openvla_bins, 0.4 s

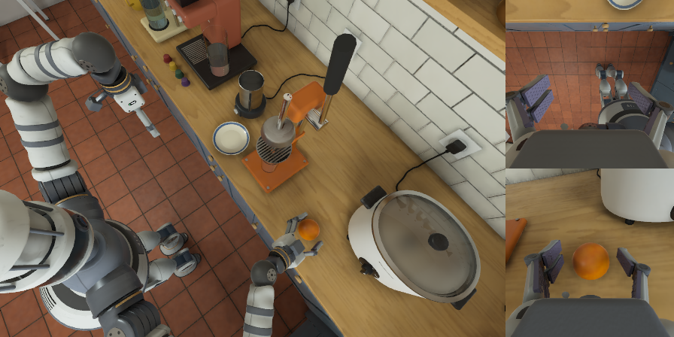R 187 202 753, 69 -32 65, 53 83 -15, 91. L -305 -144 654, -2 33 95, 59 77 -25, 120. Camera 806, 3 -33 -94

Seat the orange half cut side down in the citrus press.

134 125 134 128 128 128 170 128 128 128 128 128 128 255
